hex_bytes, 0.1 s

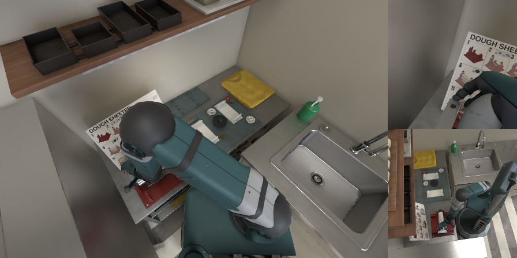R -306 779 222, -36 90 -24, -61 -3 79, 59, tips 16 -3 125, 15 98 126, 7 45 63. Base. Camera 971, 0 85 53, 100 0 0

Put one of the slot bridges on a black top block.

7F47F38138008008008C3800800800800800800800800800800800800
